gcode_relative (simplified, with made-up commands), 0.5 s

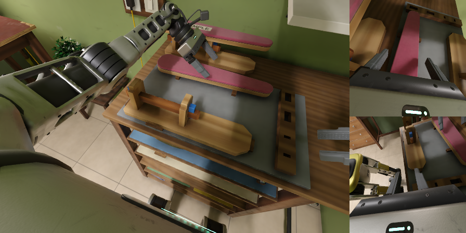R 325 -191 965, 4 82 -57, 100 -5 0, 36. L 602 80 877, -3 -77 -64, -100 4 0, 100. Base. Head 21 55. Camera 108 26 1231, 54 21 -82, 36 -93 0

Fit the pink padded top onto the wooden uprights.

T2 G91 G1 X-0.9 Y-13.5 Z-35.5 A0.5 B0.1 C0.0 S99.9
